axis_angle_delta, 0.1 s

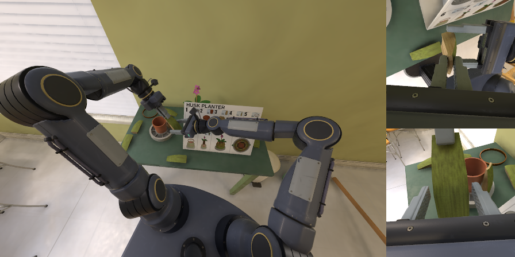R 400 258 207, 0 91 -42, 100 0 0, 63. L 400 303 269, 0 -56 -83, 0 -83 56, 10. Base. Camera 43 28 736, 57 21 -80, 35 -94 0

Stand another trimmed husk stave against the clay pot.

right position: 0.1 -0.7 0.2; rotation: 0.61 -0.73 -0.32 0.1
left position: 0.0 0.2 0.3; gripper: 0.0
